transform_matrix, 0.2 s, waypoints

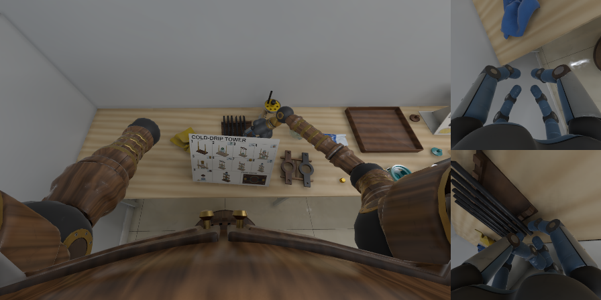R 634 -155 40, 6 50 -86, -100 1 -6, 0, tips 0 34 120, 20 0 179, 0 34 179, -20 0 180. L 206 612 212, 37 31 -87, 33 -93 -19, 38, tips 0 29 179, 29 0 179, 0 -29 179, -29 0 179. Base. Camera 99 -1 950, 45 -1 -89, -2 -100 0
right matrix: 0.018 -0.998 0.057 0.634 -0.865 0.013 0.502 -0.155 -0.502 -0.058 -0.863 0.040; gripper: 0.000; thumb: 0.000 0.034 0.120; index: 0.020 0.000 0.179; middle: 0.000 0.034 0.179; ring: -0.020 0.000 0.180
left matrix: 0.870 0.327 0.370 0.206 0.214 -0.925 0.313 0.612 0.445 -0.193 -0.875 0.212; gripper: 0.038; thumb: 0.000 0.029 0.179; index: 0.029 0.000 0.179; middle: 0.000 -0.029 0.179; ring: -0.029 0.000 0.179
base: 0.000 0.000 0.000

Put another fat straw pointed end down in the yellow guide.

right matrix: 0.014 -0.998 0.062 0.634 -0.866 0.019 0.500 -0.148 -0.500 -0.061 -0.864 0.028; thumb: 0.000 0.034 0.122
left matrix: 0.872 0.319 0.372 0.205 0.208 -0.928 0.308 0.611 0.444 -0.191 -0.876 0.213; gripper: 0.037
